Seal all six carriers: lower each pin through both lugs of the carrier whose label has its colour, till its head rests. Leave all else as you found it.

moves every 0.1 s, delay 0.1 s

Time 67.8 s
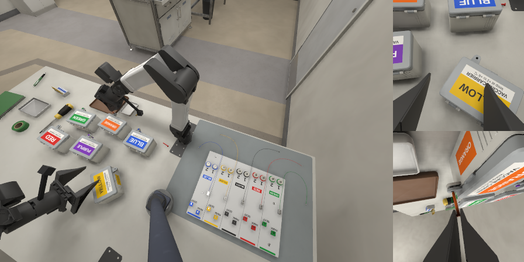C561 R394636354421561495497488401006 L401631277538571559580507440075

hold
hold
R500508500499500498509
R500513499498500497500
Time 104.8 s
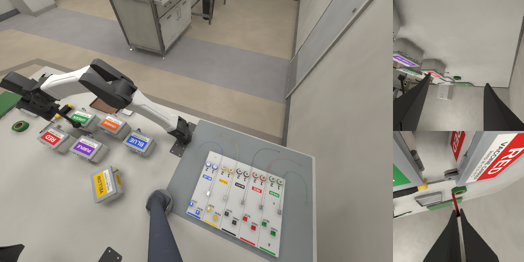C561 R330631337422562499489484402006 L380613222459574553421500438075

R500513497498499498500
R500507498
hold
R499503497
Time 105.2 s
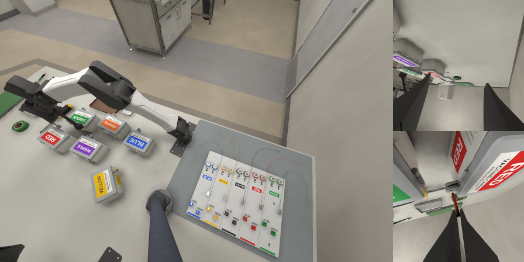C561 R330634336423564497490483402006 L380613222459574553421500438075

hold
hold
R500502500500500500500
R500501500501500500500
R500501500
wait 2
R501506500500500499500
R501511500500500498500
R500514498500500497500
R500516500500500497500
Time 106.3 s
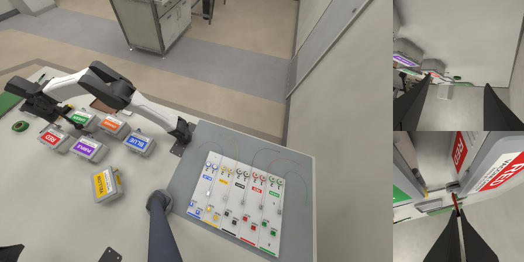C561 R330635336423564497490483402006 L380613222459574553421500438075

R500513500
hold
R500504500
hold
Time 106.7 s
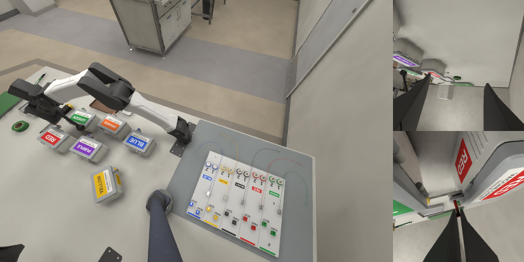C561 R331638336424565497489483402006 L380613222459574553421500438075

R500505499500500499509
R500509499
R500511500500500498509
R500512500
